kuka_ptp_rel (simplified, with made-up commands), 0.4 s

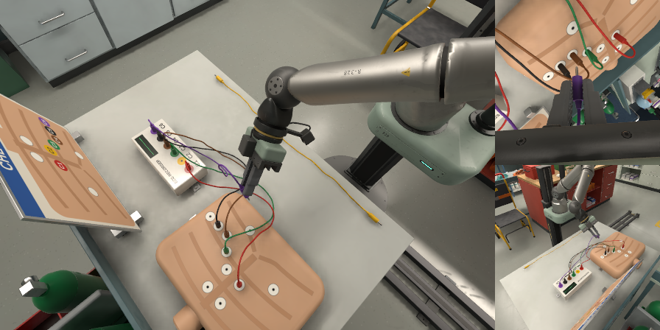R joints -26 46 -68 113 -81 -66 119, 602 -137 184, 63 24 -74, 31 80 52, 11. Torso joints 534. Camera 766 24 741, -32 -32 -89, -74 67 2

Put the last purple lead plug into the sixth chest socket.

PTP_REL {A1 -4.21, A2 10.47, A3 -2.80, A4 -7.09, A5 9.31, A6 16.01, A7 -11.38}
GRIP(0.0)
